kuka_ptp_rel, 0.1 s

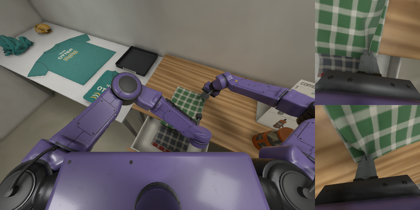R joints 93 64 62 97 71 59 -129, 534 -328 886, 21 13 -97, 51 83 22, 2. L joints 91 -24 64 96 43 80 81, 269 -201 890, 32 -15 -94, -44 -90 -1, 2. Torso joints 823. Base. Head 0 62. Camera 114 0 1521, 47 0 -88, 0 -100 0

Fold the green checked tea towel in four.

R: PTP_REL {A1 -0.50, A2 0.11, A3 0.18, A4 -0.15, A5 -0.06, A6 -0.30, A7 -0.09}
R: GRIP(0.7)
L: PTP_REL {A1 -2.11, A2 0.21, A3 0.26, A4 -0.47, A5 -2.52, A6 1.66, A7 -1.05}
L: GRIP(3.9)
